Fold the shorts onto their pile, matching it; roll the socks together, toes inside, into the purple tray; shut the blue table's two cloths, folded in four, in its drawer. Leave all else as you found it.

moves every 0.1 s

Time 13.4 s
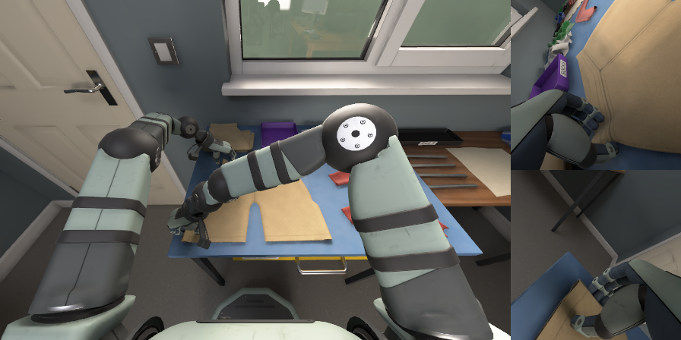C549 R453625297500600500400500503030t513514605i518557605m503556606r490558602e536538295 L473626368501600500403501474028t513481604i518440605m504441605r490442602e448554305 E500549

Rt500506500i500495500m500494500r500495500 Lt500496500i500504500r500505500
Rt500507500i500495500m500494500r500495500 Lt500496500i500504500m500505500r500505500
Rt500507500i500494500m500494500r500495500 Lt500496500i500504500m500505500r500505500
R500502499t500508500i500494500m500494500r500495500 L500503499t500495500i500504500m500505500r500505500
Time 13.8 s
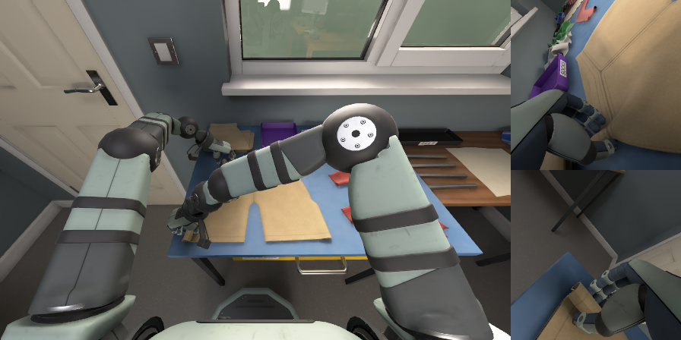C549 R453625298500600500400500503019t512518605i518551606m503549606r490552602e536538295 L473626368501600500403501474020t513478605i518445605m504446605r490448602e448554305 E500549

Rt500508499i500494499m500494499r500494500 Li500504500m500505500r500505500
Rt501509499i500494500m500494499r500494500 Lt499495500i500504500m500505500r500505500
R501502499t501508499i500495500m500494499r500494500 Lt499495500i500504500m500505500r500505500
Rt501505500i500495500m500495500r500494500 L499502498t499494500i500504500m500505500r500505500
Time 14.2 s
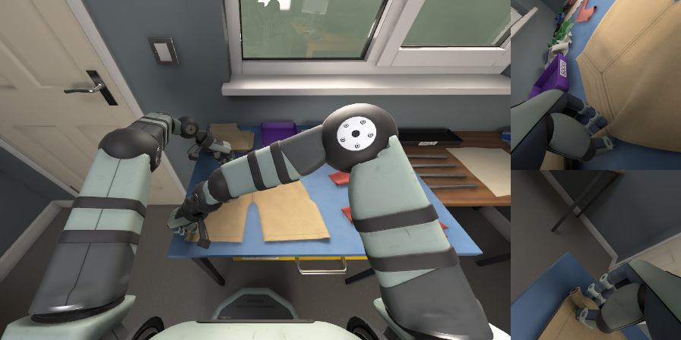C549 R453625298500600500400500503007t511524605i518545606m503542605r490545603e536538295 L473626368501600500403501474012t513475605i518449605m504451605r490454602e448554305 E500549

Rt501502499i500493498m500495500r500494500 Lt500493499i500505500m500505500r500506500
R500502499t502509498m500498499r500495499 Lt500492499i500505500m500505500r500506500
Rt503522493i499489496m501495497 Lt500497499i500505500m500506500
Rt505533486i498485492m501493495 Li500506500m500506500
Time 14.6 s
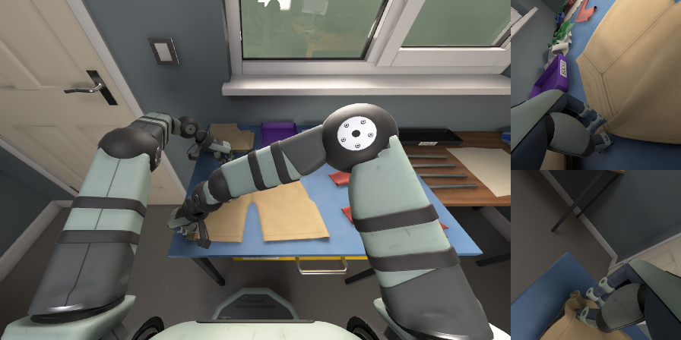C549 R453625298500600500400500503001t511525605i518539605m504539605r489539602e536538295 L473626368500600500403500474003t513470605i518454606m504455606r489461603e448554305 E500549

R501503499t505535484i497484491m501491495 L500502499i500506499m500502499
Li500506499m500500499
R500502499 Lt500492498m500504498
Lt502480493i499510495m500507497
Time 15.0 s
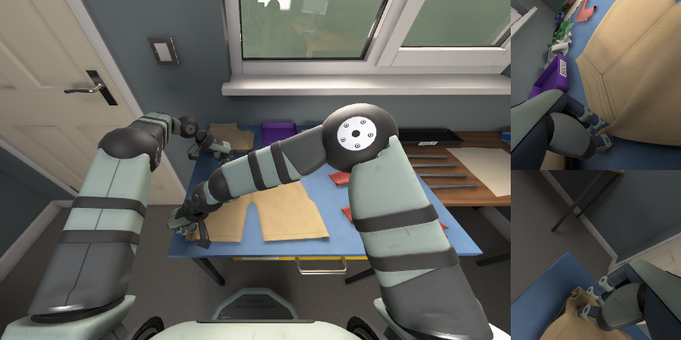C549 R453625298500600500400500503000t511528605i518540605m502540606r489538602e536538295 L473626368500600500403500474002t513472605i518458605m503457605r490462603e448554305 E500549

Lt503470486i498516492m501510495
Lt504467484i498517491m501511495
hold
L500503499
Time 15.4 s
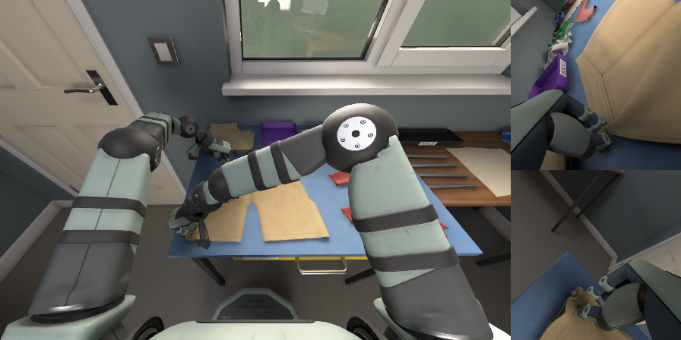C549 R453625298500600500400500503000t511528605i518540605m502540606r489538602e536538295 L473626368500600500403500474000t513470605i517457606m505458606r490462602e448554305 E500549

L500503499i498519491m499511494
L500502499
hold
Lt503468484
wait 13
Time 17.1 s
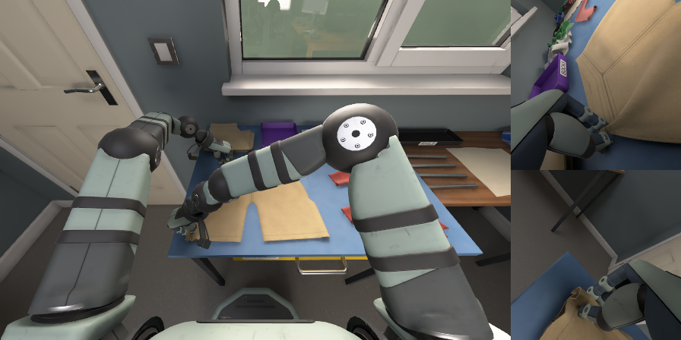C549 R453625298500600500400500503000t511528605i518540605m502540606r489538602e536538295 L473626368500600500403500474000t513471605i518458606m505458606r490462602e448554305 E500549

R502495499500500501500 L501499498
R503487499500500502500 L501494498
R505477499500500504500 L503488498500501500500
R508469498500499505500i497483491 L505483498t503467484
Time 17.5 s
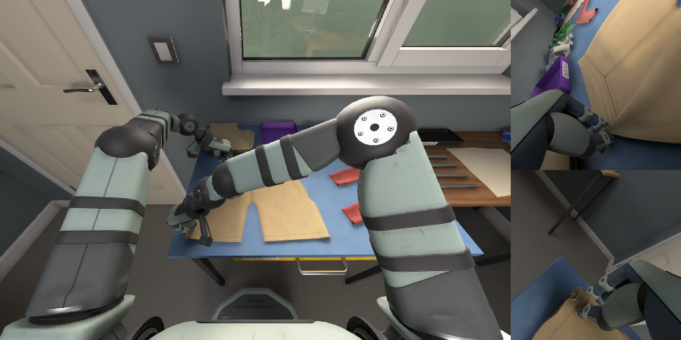C549 R454619297497600500400497503000t511528605i518540605m502540606r489538602e540535293 L474623367500600500403500475000t513471605i518458606m505458606r490462602e448553304 E500549

R512466498500499506500 L506481498m499512494
R514468498500499505500 L508482498501501501500
R518470499500500505500t505533484m502489494 L509484499i497520490
R520471500500500505500 L510485499500501500500t504467483m501512493
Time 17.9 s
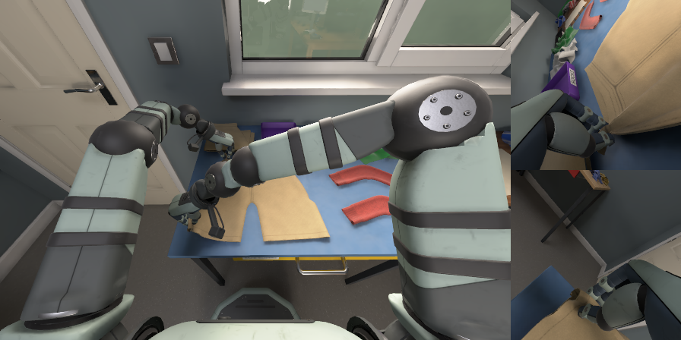C549 R460606297489599500401489502000t511528605i518540605m503541606r489538602e551529291 L477616368500600500403500476000t513470605i518457606m503459606r490462602e449549303 E500549

R523473500500499505500t505534484i497482491m502488494 L511485499
R525476499500499505500 L513486499500501500500
R528478499500499504500 L514488499500502500500
R529480499500500504500i497482490e539501493 L515489499
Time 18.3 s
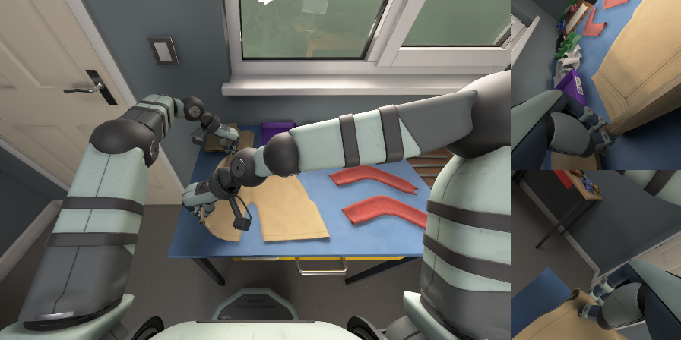C549 R471596298482598500402482501000t511528605i518540605m503540607r489538602e566526288 L482611368500600500402500478000t513470605i518457606m503459606r490462602e450549303 E500549

R530482499500500504500 L515491499500501500500
R531485499500499504500 L516491499500501500500
R533487500500499504500 L516492498
R533489499500499505500 L516494499500501500500
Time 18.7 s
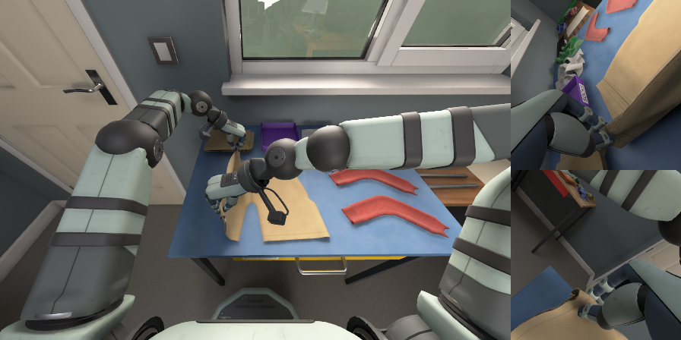C549 R483590298476597500403476500000t511528605i518540605m503541607r489538602e582527283 L488607368500600500402500479000t513470605i518457606m503459606r490462602e451549303 E500549

R533491499500500505500 L517495499
R534494499500500504500 L517496499500501500500
R534496499500499504500 L517497499
R534498499500499504500 L516499499501501500500
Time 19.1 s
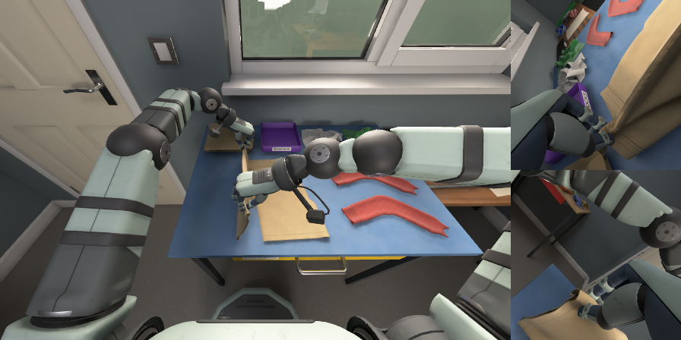C549 R497587298469595500405469499000t511528605i518540605m503541607r489539602e598532276 L495606369500600500402500480000t513470605i518457606m503459606r490462602e453551304 E500549

R534500500499499504500 L517500499501501500500
R533502499499499503500 L516500499
R527503499500500503500 L513501499500501500500
R519504499500500502500 L509501498
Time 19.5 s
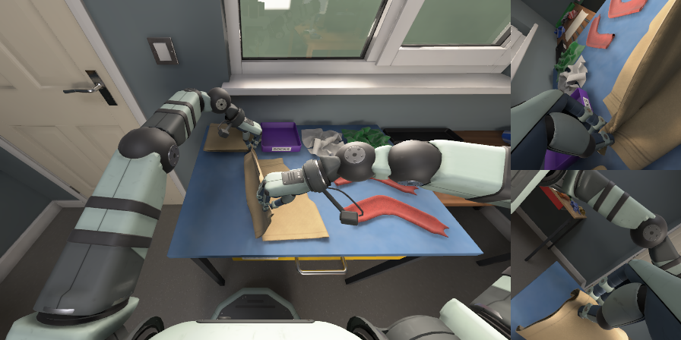C549 R510588298464593500407464499000t511528605i518540605m503541607r489539602e611540269 L501606369500600500402500482000t513470605i518457606m503459606r490462602e456554304 E500549

R509502499
R502500499
hold
hold
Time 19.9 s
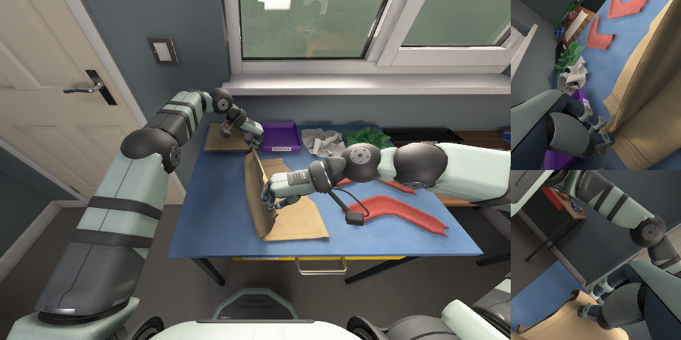C549 R511589299464593499407464499000t511528605i518540605m503541607r489539602e613542267 L502606369500600500402500482000t513470605i518457606m503459606r490462602e457554305 E500549

hold
hold
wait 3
R507501499500500501500 L503500499
R515503499500500502500 L507501499500501499500
